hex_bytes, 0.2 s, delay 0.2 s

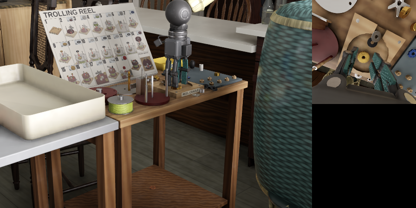R 75 433 1515, 0 100 0, 63 0 78, 43. Camera 473, 0 33 95, 100 -1 0

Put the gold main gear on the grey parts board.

7FE80682A8008008009DA
